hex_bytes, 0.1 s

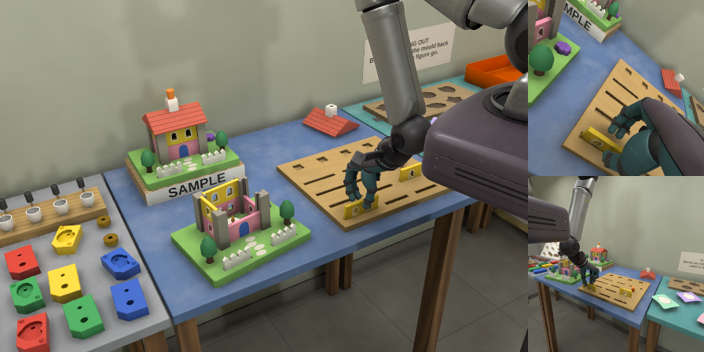R 190 633 917, 0 100 0, -47 0 88, 24, tips 15 27 125, 23 67 126, 6 66 125, -10 40 66, -21 39 59. Base. Camera 671, -2 52 85, 100 4 0

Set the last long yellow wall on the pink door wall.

8007F9808800800800BF6800800800800800800800800800800800800800800800800800800
